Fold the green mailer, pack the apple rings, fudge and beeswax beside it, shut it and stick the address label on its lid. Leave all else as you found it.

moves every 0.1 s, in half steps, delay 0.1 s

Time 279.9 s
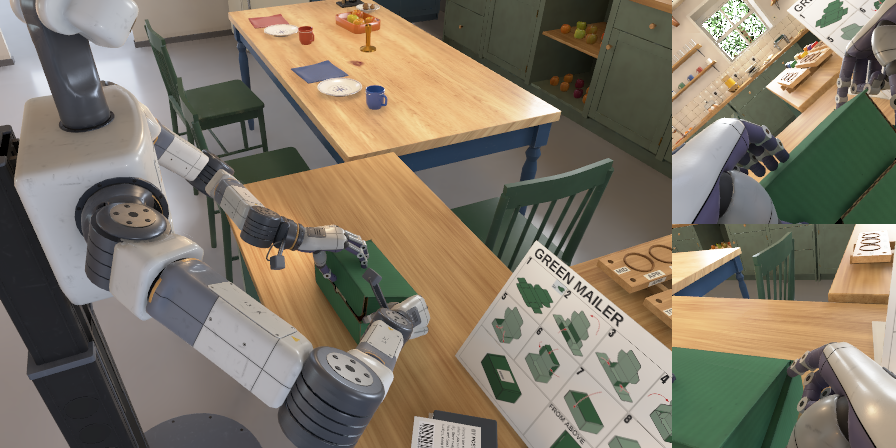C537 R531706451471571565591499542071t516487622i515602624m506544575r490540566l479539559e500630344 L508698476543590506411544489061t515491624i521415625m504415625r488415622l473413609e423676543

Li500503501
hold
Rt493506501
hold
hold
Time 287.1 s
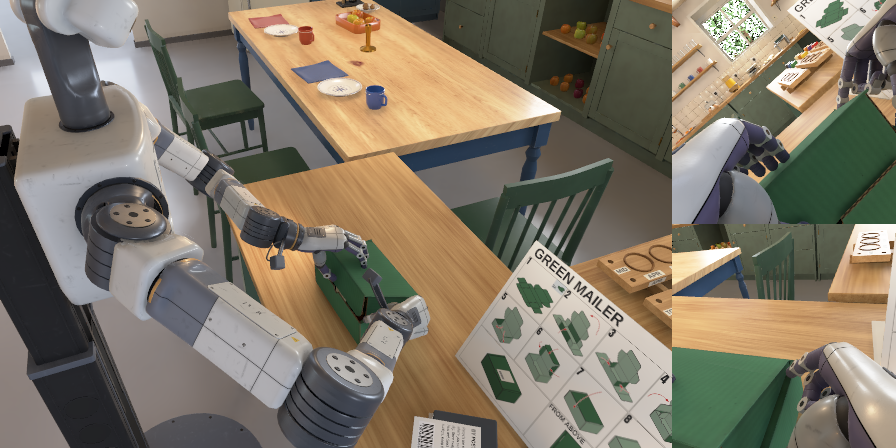C537 R531706451471570565591500542069t516488622i516601625m506544575r490540566l479539559e500630344 L508698476544590506411544489060t515491624i521416625m504415625r488415622l473413609e423676543

R504456479499498498500t498520503i499484501 L502516499496500517500i500503500
R502440455504498489500t501517502i500490500 L497514497496500526500t500496500i500503501
R492448436510498483500t502512500i500495498 L491510495496500530500
R486468438511500480500t501507499i500494499 L491504493498500525500
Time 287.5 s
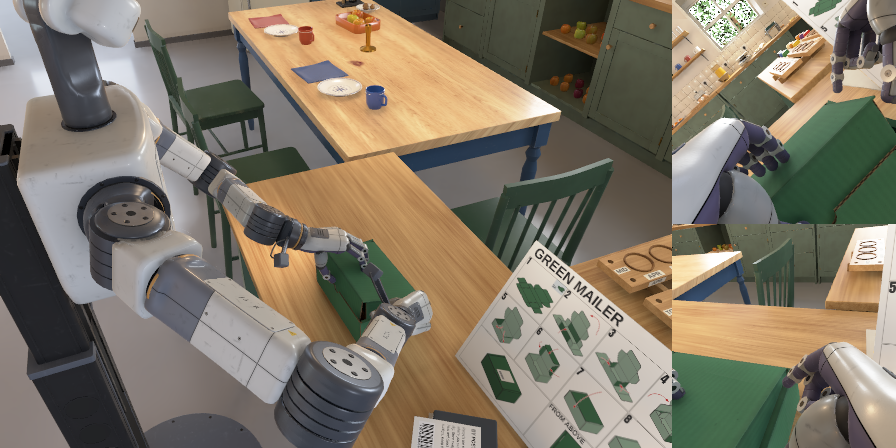C537 R531697445473571565590495543044t514506625i515586626m506544575r490540566l479539559e494625335 L507701476532595504406532488058t515488624i521416626m504415625r488415622l473413609e425675542

R487482455508500483500t500509499i500490499 L492504492499500518500t500501500
R489490470506500489500t500510500i500488500 L494504496499500513500t500503500
R492492473506498489500t500511500i500489500 L496506500498502512500
R492494471506500489500t500510500i500495500 L496504500498502512500t500503500
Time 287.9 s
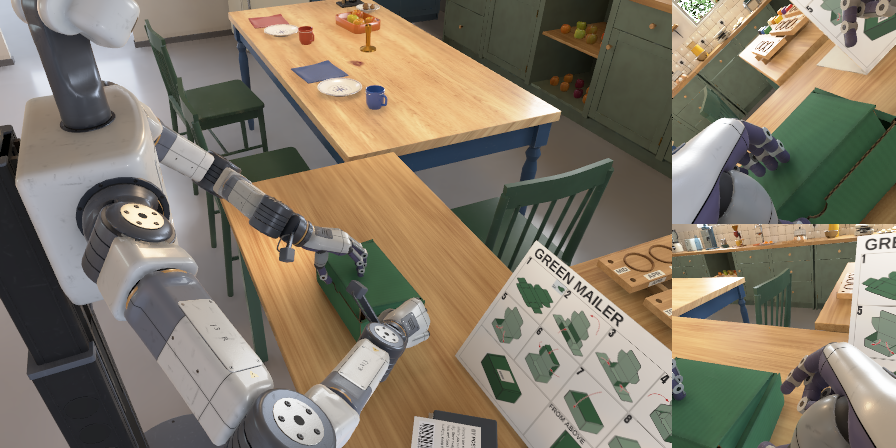C537 R528693437481570569589483542028t515516624i515575625m506544575r490540566l479539559e482630326 L505701475520598503403520488059t515489624i521415626m504415625r488415622l473413609e428675541

R489492470506500489500t500499500i500499500 L495502498498500512500i500504499
R489492470506500489500t501512498i502485497m500500498r500501499l500500499 L496502495498500512500t500501500
R490492472506500489500t500502500i500498500m501500500r500501500l500499500 L496506495498500512500e513494499
R492494471506500489500t501511498i501491498m500500499r500500499l500500499 L497506497498500510500
